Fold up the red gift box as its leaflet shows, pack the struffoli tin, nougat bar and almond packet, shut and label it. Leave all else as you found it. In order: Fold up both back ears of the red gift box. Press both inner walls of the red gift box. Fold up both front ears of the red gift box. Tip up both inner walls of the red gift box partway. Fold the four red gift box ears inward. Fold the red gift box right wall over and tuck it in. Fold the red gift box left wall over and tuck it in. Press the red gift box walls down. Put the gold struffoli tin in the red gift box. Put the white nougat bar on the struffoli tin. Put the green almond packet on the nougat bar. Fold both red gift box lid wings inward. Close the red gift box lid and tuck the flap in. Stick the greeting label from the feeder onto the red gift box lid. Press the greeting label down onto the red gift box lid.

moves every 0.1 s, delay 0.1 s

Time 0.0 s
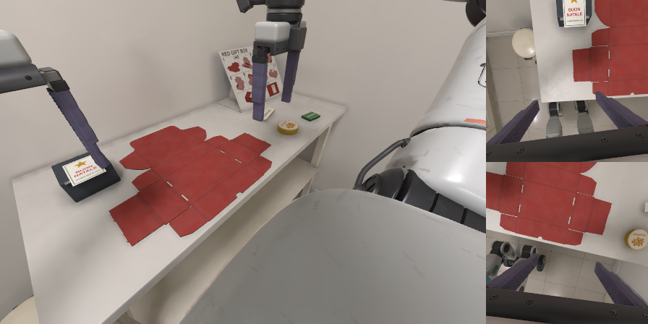C539 R518547360500600500560500580128e580492320 L431547292500600500560500580128e419492219 E447539

hold
B500500498
B500500493
B500500487
B500500480
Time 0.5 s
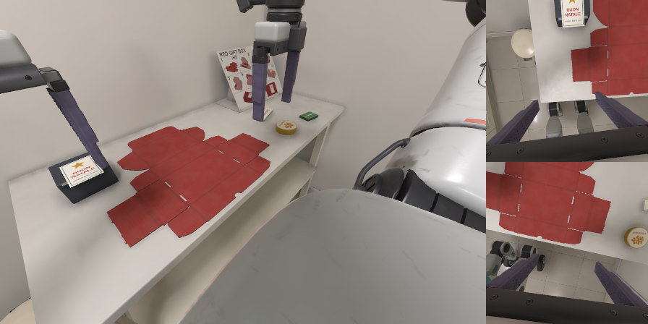C539 R518547360500600500560500580128e580492321 L431547292500600500560500580128e419492219 E447539

R501500500 B500500473
B500500467
L501500501 B500500461
B499500455
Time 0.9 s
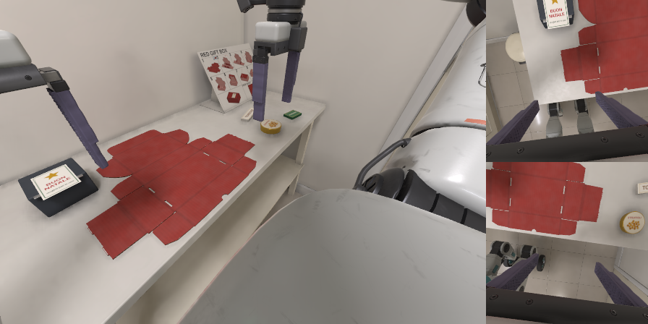C539 R518547360500600500560500580128e579492321 L431547292500600500560500580128e419492218 E447539

B499500449
R501500500 B500500444
B500500439
B500500435
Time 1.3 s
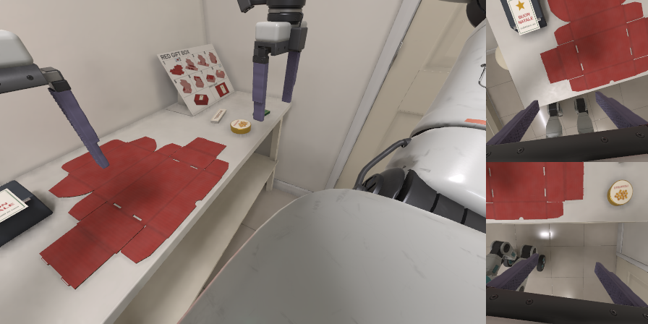C539 R518547360500600500560500580128e578492322 L432547293500600500560500580128e420492217 E447539

B500500431
B499500428
B499500424
L501500500 B500500422
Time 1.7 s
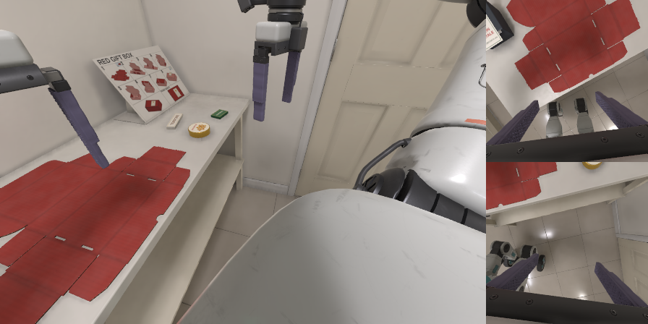C539 R518547360500600500560500580128e578492322 L432547293500600500560500580128e420492217 E447539

R501500500 B500500420
B499500418
B499500417
B500500417
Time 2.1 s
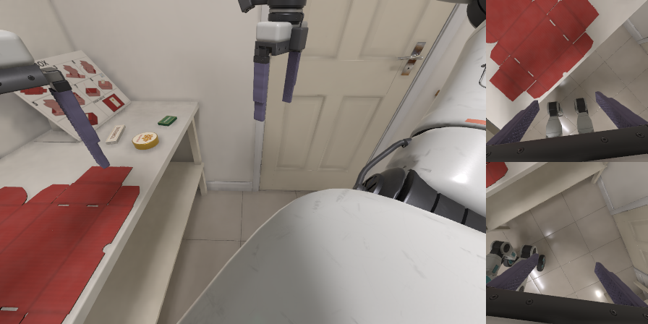C539 R519547360500600500560500580128e581492320 L432547293500600500560500580128e420492220 E447539

B500500417
B499500418
B499500419
B500500421
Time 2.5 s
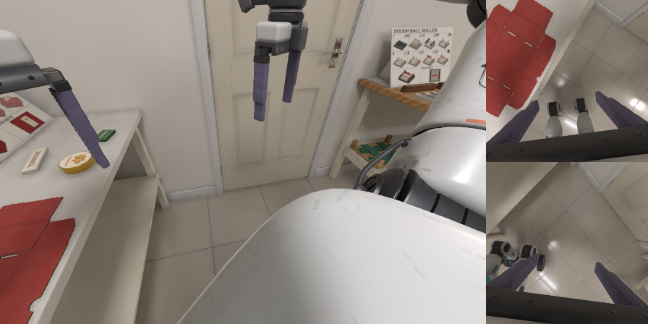C539 R519547360500600500560500580128e578492322 L432547293500600500560500580128e420492217 E447539

B500500423
B500500426
B499500430
B499500434
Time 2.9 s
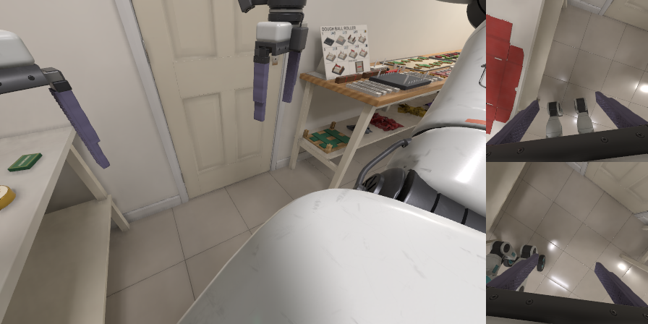C539 R519547360500600500560500580128e578492322 L432547293500600500560500580128e420492217 E447539

B500500437
R499500500 B500500442
R499500500 L499500500 B500500447
B500500452
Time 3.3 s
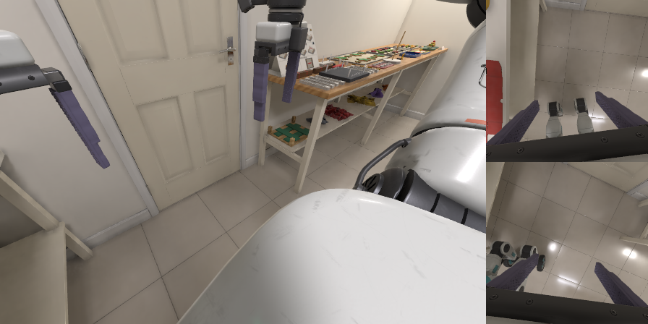C539 R518547360500600500560500580128e579492321 L432547293500600500560500580128e420492218 E447539

B500500458
B499500465
R499500500 B499500471
B500500477
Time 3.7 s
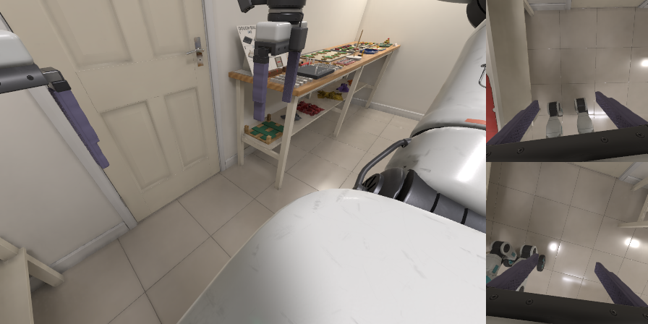C539 R518547360500600500560500580128e580492321 L432547293500600500560500580128e419492219 E447539

B500500483
R499500500 L499500499 B500500490
B501500496
B507500500
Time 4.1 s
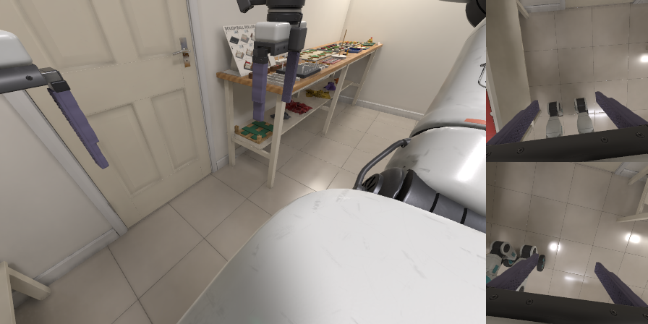C539 R518547360500600500560500580128e580492320 L431547292500600500560500580128e419492219 E447539

B518500500
B530500500
B541500500
B550500501
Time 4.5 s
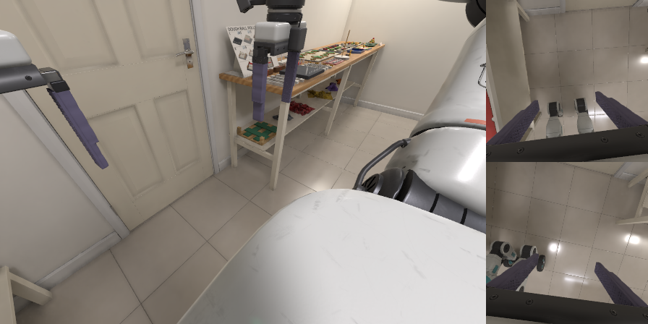C539 R518547360500600500560500580128e580492320 L431547292500600500560500580128e419492219 E447539

B557500501
B562500500
B564500500
B563500500
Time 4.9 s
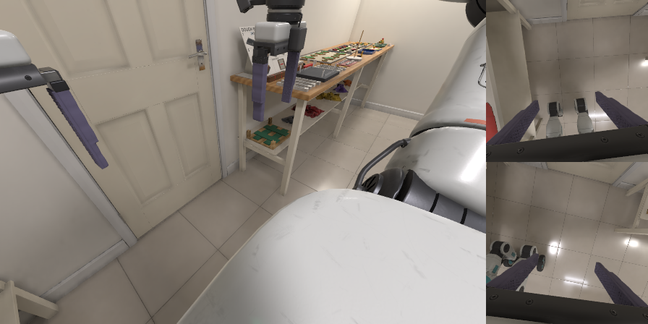C539 R518547360500600500560500580128e583492318 L431547292500600500560500580128e422492217 E447539

B560500501
B556500501
B549500500
B541500500
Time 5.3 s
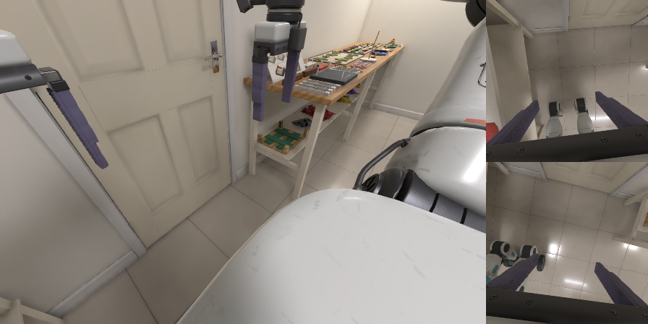C539 R518547360500600500560500580128e583492318 L431547292500600500560500580128e422492217 E447539

B530500500
B519500500
B507500501
B501500504
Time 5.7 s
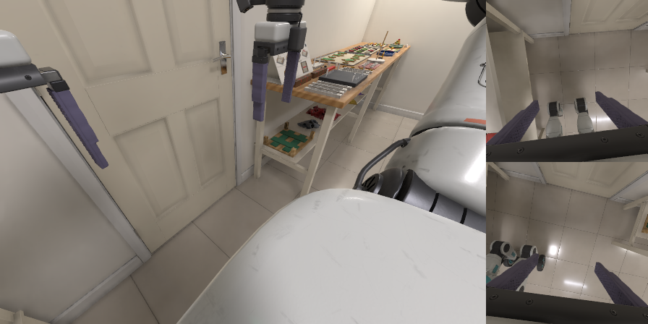C539 R518547360500600500560500580128e581492320 L431547292500600500560500580128e420492219 E447539

B499500509
B500500516
B501500524
R499500500 B502500531
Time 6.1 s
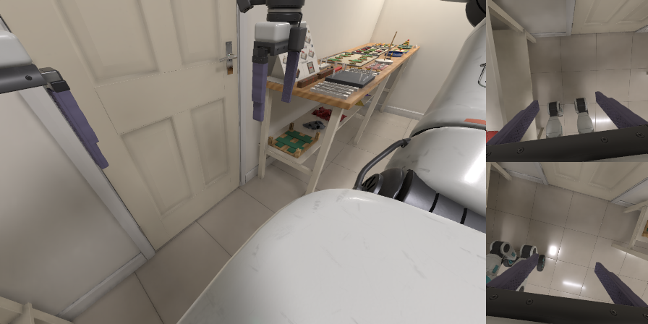C539 R518547360500600500560500580128e581492319 L431547292500600500560500580128e419492220 E447539

B502500537
R499500500 L499500500 B501500543
L499500499 B501500549
B502500554
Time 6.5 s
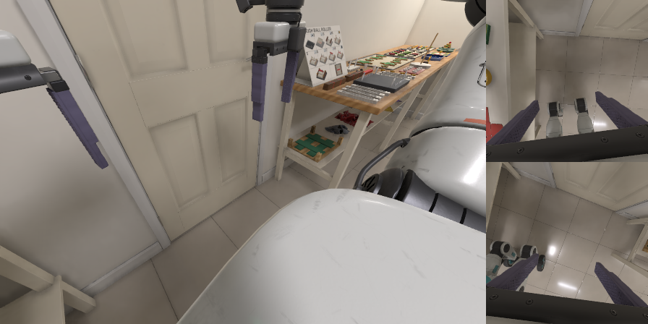C539 R518547360500600500560500580128e582492319 L431547292500600500560500580128e419492221 E447539

R499500500 B502501559
R499500500 B502501564
B502500568
B502500572
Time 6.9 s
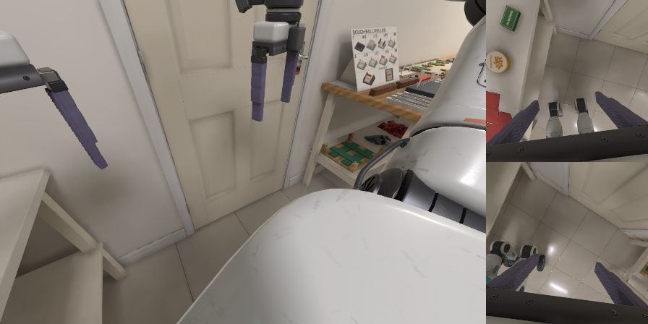C539 R517547360500600500560500580128e580492320 L431547292500600500560500580128e419492219 E447539

B502500575
B502500577
B502500579
R500500500 B502500581
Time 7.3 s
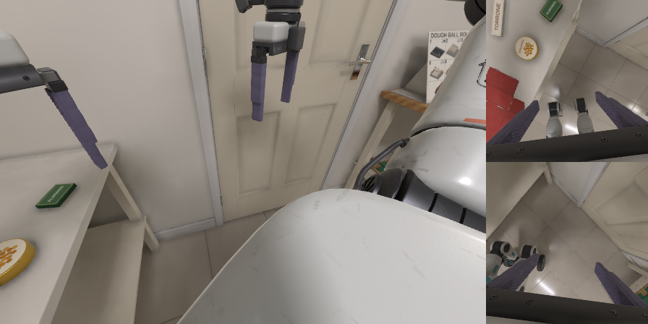C539 R517547360500600500560500580128e583492318 L431547292500600500560500580128e419492222 E447539

B503500583
B503500583
B502500582
R500500500 B502500581
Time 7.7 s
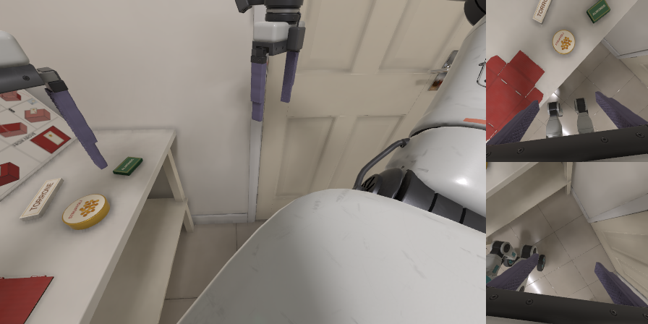C539 R517547360500600500560500580128e583491318 L431547292500600500560500580128e419492222 E447539

B502500580
B502501579
B502501576
B503500573
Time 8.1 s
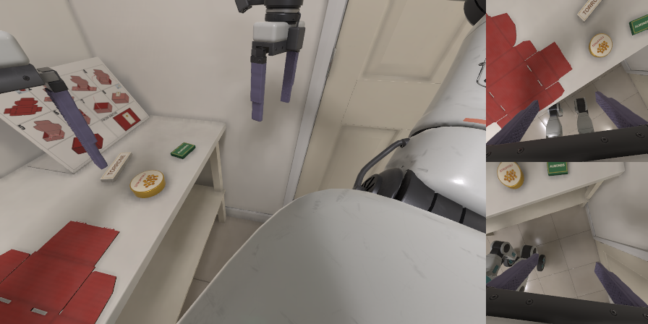C539 R517547360500600500560500580128e583491318 L431547292500600500560500580128e419492222 E447539

B502500569
B502500565
B502500560
B502500555
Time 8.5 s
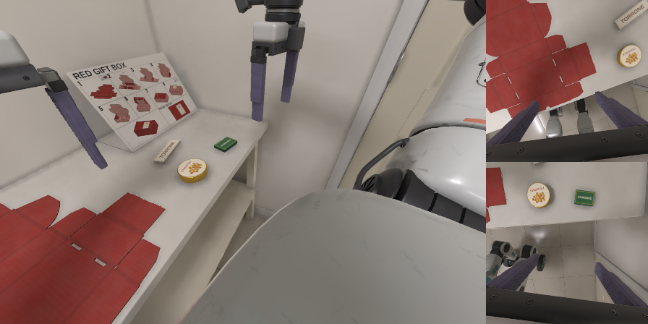C539 R517547360500600500560500580128e582492319 L431547292500600500560500580128e419492221 E447539

B501500550
R501500500 B501500544
B501500538
B501500532
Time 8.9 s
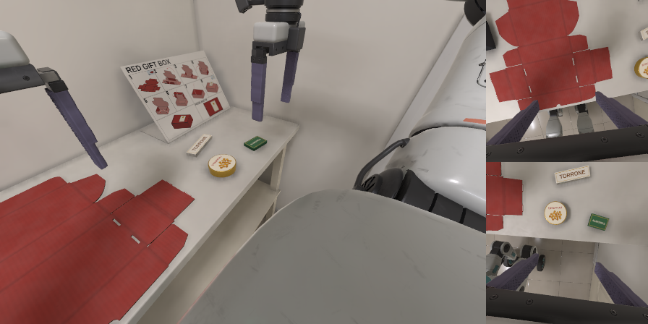C539 R518547360500600500560500580128e581492319 L431547292500600500560500580128e419492220 E447539

B501500525
B500500519
R501500500 L501500501 B500500512
hold
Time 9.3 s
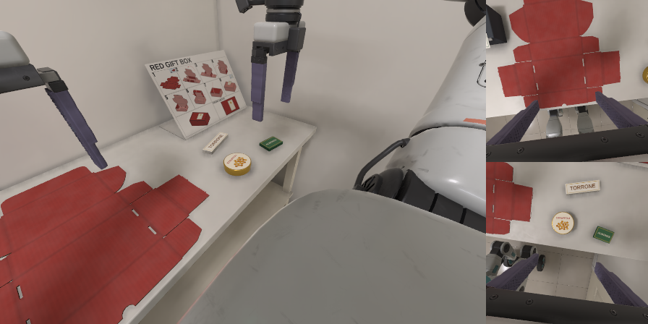C539 R518547360500600500560500580128e580492320 L431547292500600500560500580128e419492219 E447539

R501500500
hold
hold
hold
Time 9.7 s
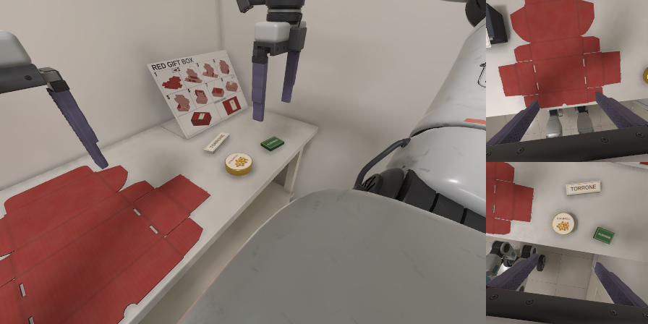C539 R518547360500600500560500580128e580492320 L431547292500600500560500580128e419492219 E447539

E501500
E516500
E545500
E578499
E603499
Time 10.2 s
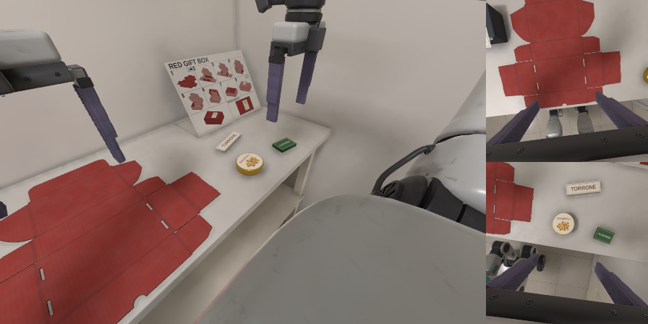C539 R532547357500600500569500573128e590492311 L439547299500600500569500573128e419492228 E453539

E610499
E599499
E569499
hold
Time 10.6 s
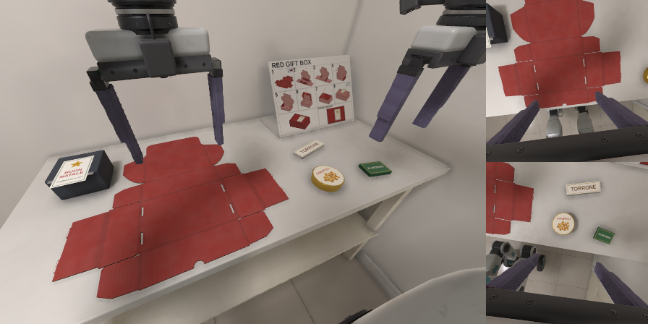C539 R584547330500600500593500536128e617492263 L475547318500600500593500536128e426492262 E479539

hold
hold
hold
hold
hold
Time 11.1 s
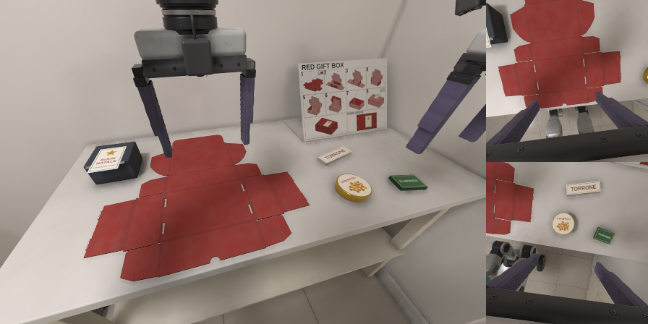C539 R593547322500600500596500528128e619492253 L483547320500600500596500528128e429492269 E484539

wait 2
L501500501
L502501503501499498500
L504502506503498497500
L505502508503497496500
L507501510504496495500e499497498
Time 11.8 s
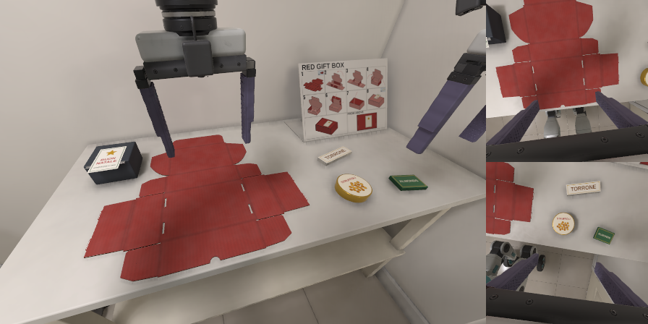C539 R593547322500600500596500528128e619492253 L484547321502600502596497529128e429493269 E484539

L508501513505495494500e498495496
L508501515506494493500e496497497
L510501517506494492500e495499498
L512500518506493491500e495499498
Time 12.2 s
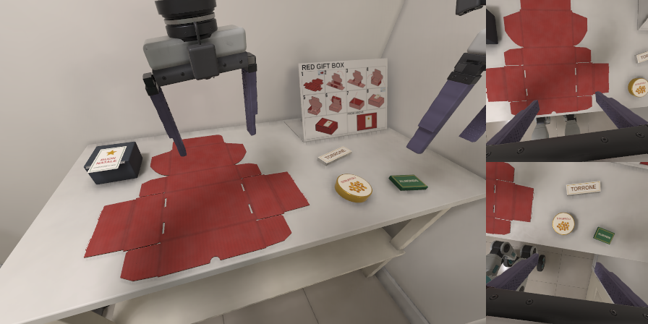C539 R593547322500600500596500528128e619492253 L487548327511599509593487536128e428492268 E484539

L514499518506491489500e494498497
L517498517505488485500e492498497
L523496513501484481500e490501498
L529495506495480477500e490503499
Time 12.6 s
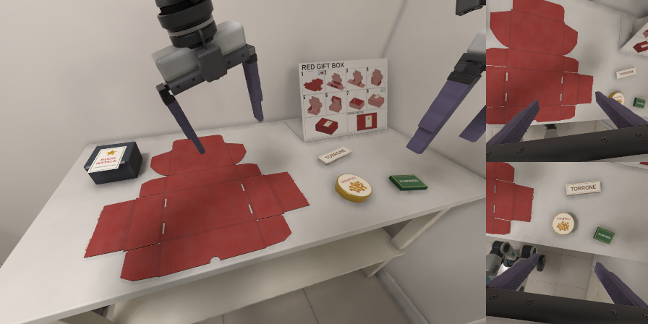C539 R593547322500600500596500528128e619492253 L495548335528594521580465549128e424491266 E484539

L534494498488478474500e491504500
L535492491482476473500e491505501
L535489485477476473500e490506501
L535485483473476473500e491507502
